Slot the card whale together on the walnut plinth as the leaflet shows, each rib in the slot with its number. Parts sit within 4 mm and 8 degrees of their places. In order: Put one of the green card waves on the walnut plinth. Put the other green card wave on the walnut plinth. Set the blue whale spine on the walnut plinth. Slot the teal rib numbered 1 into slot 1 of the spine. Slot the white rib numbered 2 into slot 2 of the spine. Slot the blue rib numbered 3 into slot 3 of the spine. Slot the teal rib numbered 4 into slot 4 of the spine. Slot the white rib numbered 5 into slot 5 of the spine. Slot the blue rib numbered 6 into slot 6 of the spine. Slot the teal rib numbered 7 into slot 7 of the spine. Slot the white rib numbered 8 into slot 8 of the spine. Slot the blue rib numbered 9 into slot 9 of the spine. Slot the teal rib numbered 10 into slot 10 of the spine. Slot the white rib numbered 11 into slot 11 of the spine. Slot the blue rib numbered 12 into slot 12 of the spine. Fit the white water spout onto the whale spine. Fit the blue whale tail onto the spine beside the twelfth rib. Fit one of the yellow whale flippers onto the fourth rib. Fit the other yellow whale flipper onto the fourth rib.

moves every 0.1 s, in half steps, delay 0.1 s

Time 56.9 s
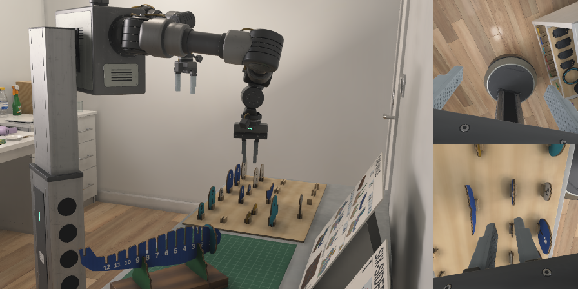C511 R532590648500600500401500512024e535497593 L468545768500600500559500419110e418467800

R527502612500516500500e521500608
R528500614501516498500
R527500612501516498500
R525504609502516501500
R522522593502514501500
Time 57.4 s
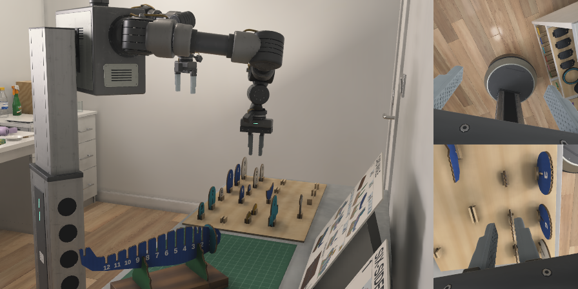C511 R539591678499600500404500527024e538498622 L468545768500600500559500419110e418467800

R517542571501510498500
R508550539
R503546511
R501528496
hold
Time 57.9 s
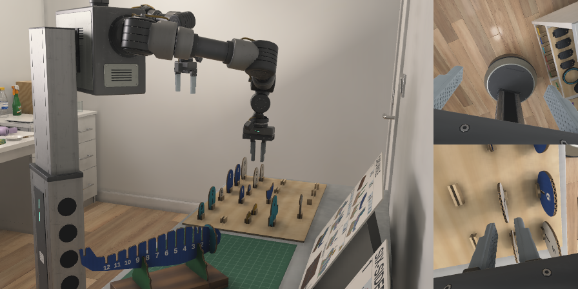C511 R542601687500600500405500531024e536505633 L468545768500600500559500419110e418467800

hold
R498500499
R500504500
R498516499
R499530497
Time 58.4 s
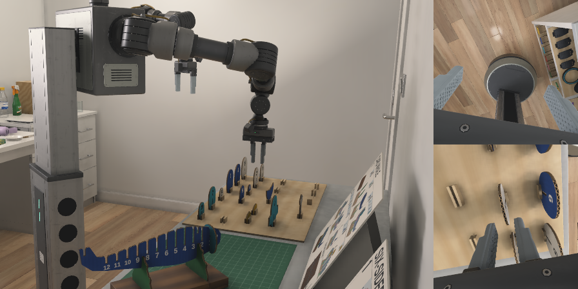C511 R542602687500600500405500531024e536506633 L468545768500600500559500419110e418467800

R499538497e495518509
R500538500
R500524500
hold
hold
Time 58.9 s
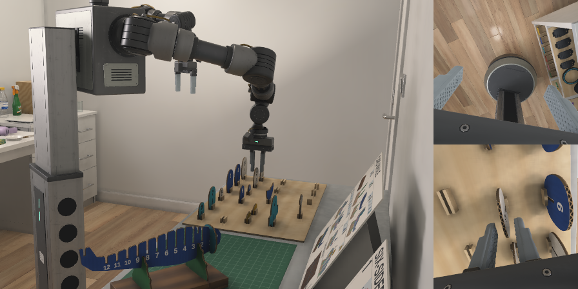C511 R542610687500600500405500531024e535510635 L468545768500600500559500419110e418467800

R500498500500500500476
hold
hold
hold
hold
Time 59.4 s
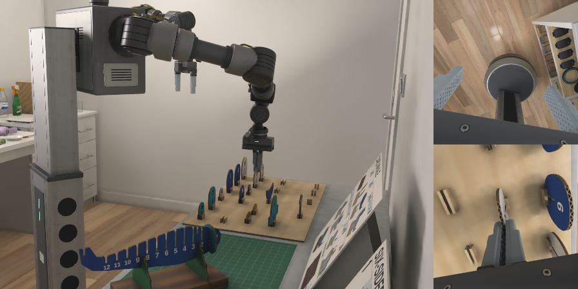C511 R542610687500600500405500531003e535510635 L468545768500600500559500419110e418467800

hold
R500484500
R499464497
R498440487
R495428469500496500500
R489440437500492500500
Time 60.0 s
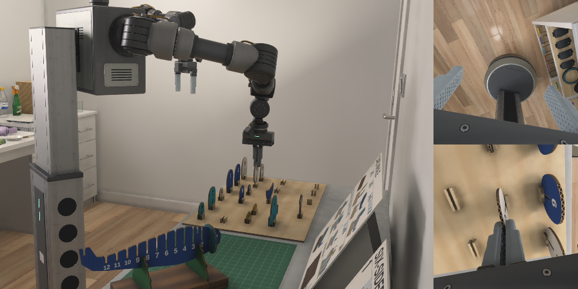C511 R541601685501600500405501531003e537503629 L468545768500600500559500419110e418467800

R483460410499488502500
R482478393499486502500e504474398
R482486389499484502500
R479486390499484502500
R479486390499484502500
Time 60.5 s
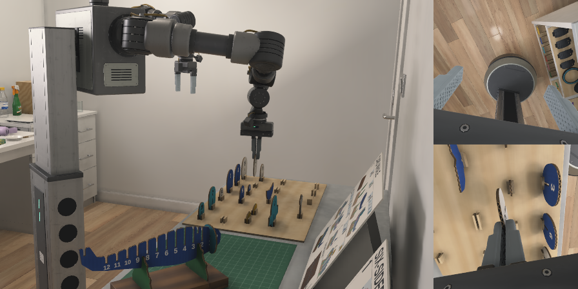C511 R537592661500600500402500519003e537497603 L468545768500600500559500419110e418467800

R481486391500486500500
R481488391500486500500
R479488390498484499500
R479488392497484501500
R478486394499486502500
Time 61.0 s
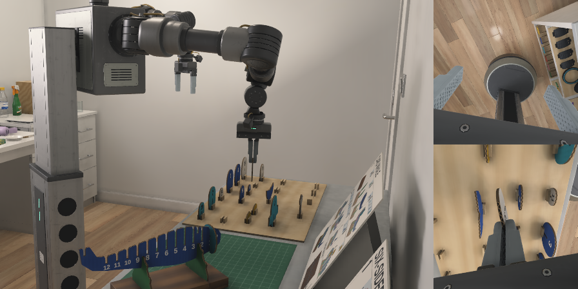C511 R532588632501600500400501505003e528495574 L468545768500600500559500419110e418467800

R478486394500486500500
R475486395500486500500
R474488393500484500500
R474488393500484500500
R472486394500486500500
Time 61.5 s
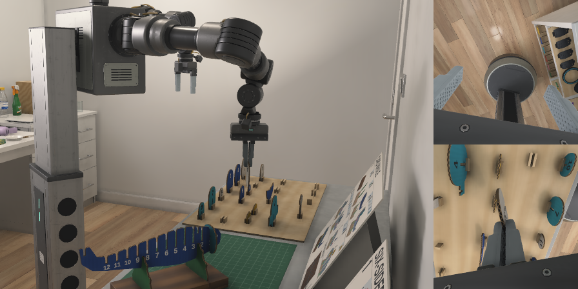C511 R526585603500600500400500491003e507492547 L468545768500600500559500419110e418467800

R471486396498486499500e402496428
R471488396498486499500e400496433
R468488397499484502500e400482444 Le500500500
R467486395499484502500e404470454
R468486393500486500500e404456460
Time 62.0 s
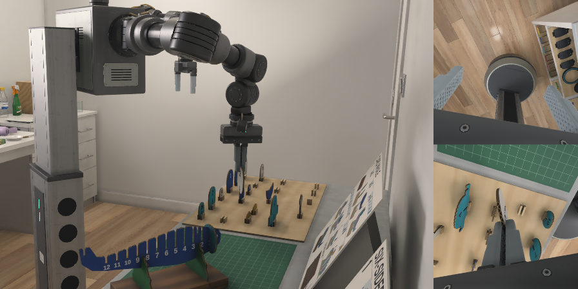C511 R518581575500600500403500478003e481488531 L468545768500600500559500419110e418467800

R467486396500486500500e409456468
R465486394498484499500
R465488396498484499500
R465488396498486499500
R464486398500486500500
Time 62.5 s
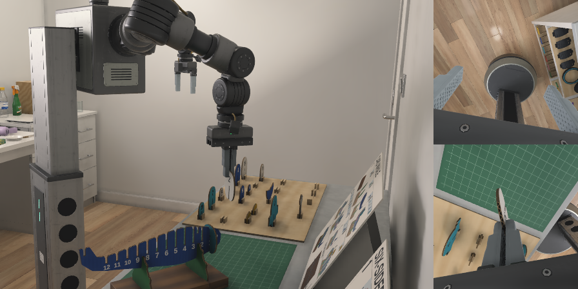C511 R509578548500600500406500465003e459479525 L468545768500600500559500419110e418467800

R463486395500484500500e432478495
R462486397500484500500e442482498
R464486398498486499500e454482500
R464486398498486499500e470484501
R463488400500486500500
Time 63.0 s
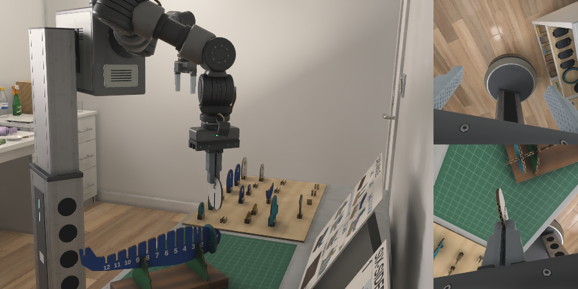C511 R499574520500600500412500452003e446474524 L468545768500600500559500419110e418467800

R468492405500486500500
R479506436498490499500
R490520472
R496518492
R500508500
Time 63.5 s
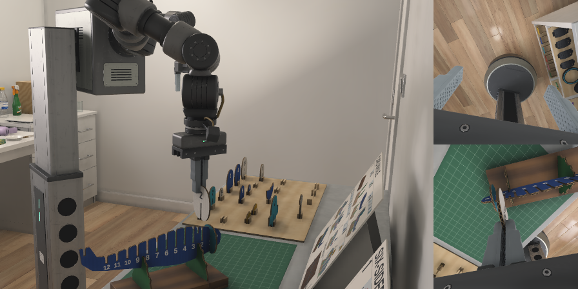C511 R493576503500600500416500445003e445474524 L468545768500600500559500419110e418467800

hold
hold
R500506500500498500500
R503512499
R503516499500498500500
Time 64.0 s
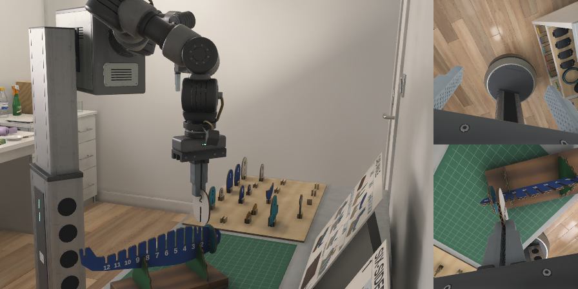C511 R494577503500600500417500444003e445475524 L468545768500600500559500419110e418467800

R500518500
R500526500
R500536500
R500542500
R502546501
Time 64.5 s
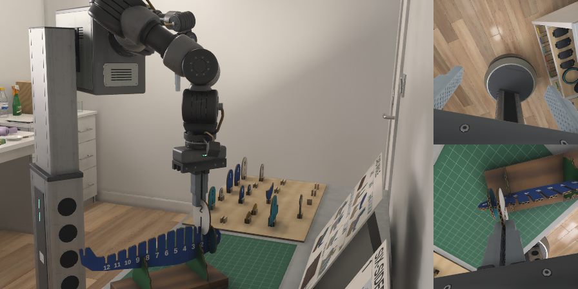C511 R494584503500600500417500444003e448480523 L468545768500600500559500419110e418467800

R500548500e507536498
R499546502
R497534501
R498522499
R500512500
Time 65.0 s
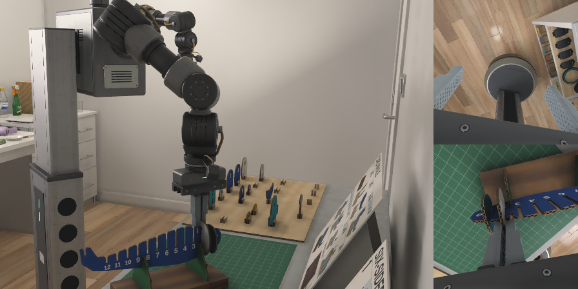C511 R494595503500600500417500444003e450487523 L468545768500600500559500419110e418467800

hold
R499502502
hold
R500502500502500501510
hold
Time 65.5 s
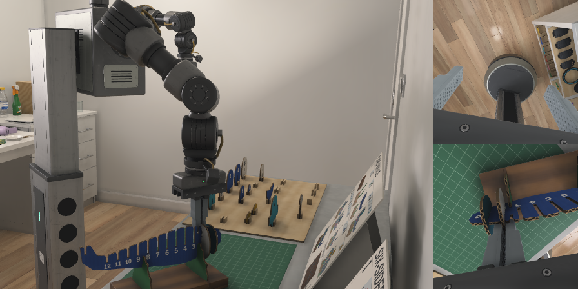C511 R494596503501600499417500444003e450487523 L468545768500600500559500419110e418467800

hold
hold
hold
hold
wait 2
R500484500
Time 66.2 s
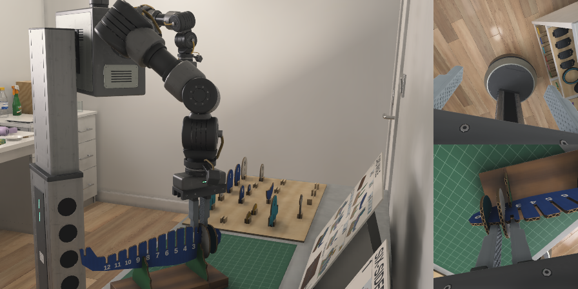C511 R494596503500600500417500444013e450487523 L468545768500600500559500419110e418467800

R499464502
R503446511500502500500
R508440526500504500511
R521458557500508500500
R535482587500514500500
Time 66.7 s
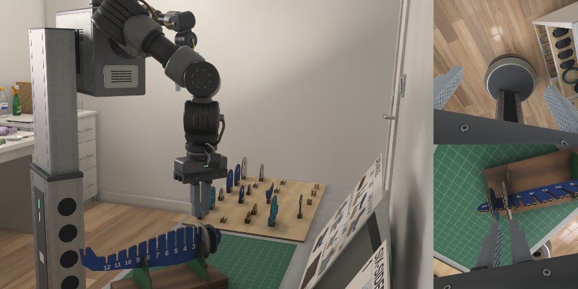C511 R495585507500600500416500446013e448479524 L468545768500600500559500419110e418467800

R542498602500518500500e517512499
R544504605500518500500e530520499
R542504604502516501500e542520501
R539504605502516501500e551520504
R539504605500516500500e559518507
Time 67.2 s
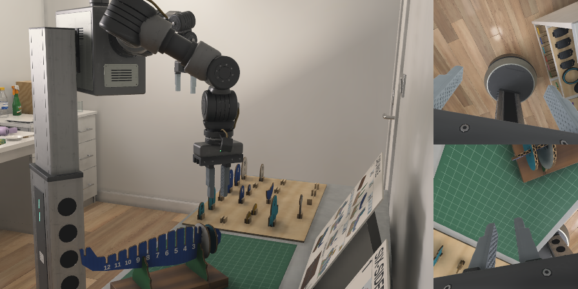C511 R506585533500600500409500459024e456484524 L468545768500600500559500419110e418467800

R541502606500518500500e570518512
R542502604502518501500e577516517
R540504604502516501500e583520523
R542502602500516500500e586520526
R540502604500518500500
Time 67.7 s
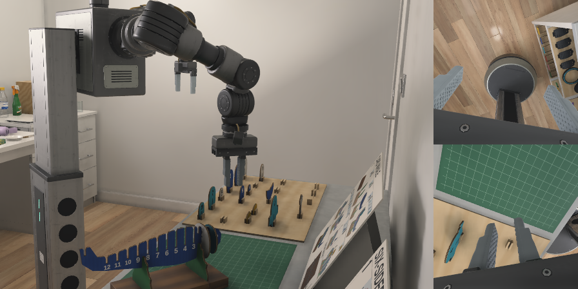C511 R517586561500600500404500473024e477488529 L468545768500600500559500419110e418467800

R540502604500518500500
R537504605502516501500
R532504607502516501500
R528502608500518500500
R521502610500518500500
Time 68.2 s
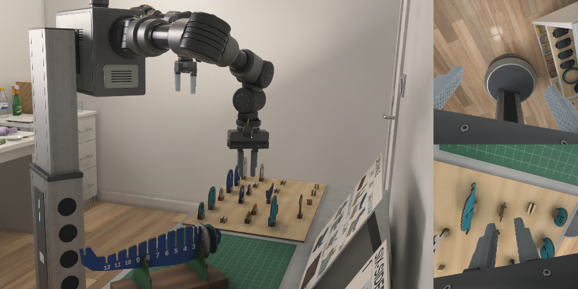C511 R526586589500600500401500489024e502493543 L468545768500600500559500419110e418467800

R514502610500518500500
R506502611500518500500
R500502609500516500500e576512590
R494502609500516500500e571508597
R487502609500516500500e564508599
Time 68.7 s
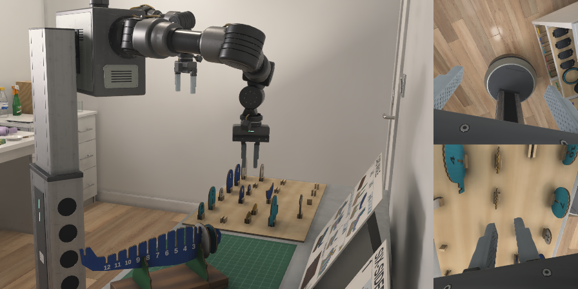C511 R529587618500600500400500505024e523496566 L468545768500600500559500419110e418467800

R479504609502516501500e559498610
R475502610502518501500e554484617
R473500607500518500500e547484621
R471502606500516500500e537494619
R469504608500516500500e528494627
